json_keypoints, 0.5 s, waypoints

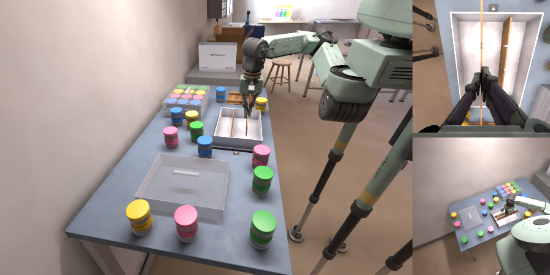R 516 -107 105, 0 0 -100, 100 3 0, 2. Base. Camera 526 656 506, 18 -80 -58, -98 -21 -1
{"arm": {"points": [515.9, -107.4, 225.5, 505.0, -107.4, 105.4, 527.1, -106.8, 105.5]}, "base": [0.0, 0.0, 0.000]}

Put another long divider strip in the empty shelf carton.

{"arm": {"points": [515.8, -107.4, 176.5, 505.9, -107.4, 56.5, 525.9, -106.9, 56.5]}, "base": [0.1, 0.0, 0.000]}
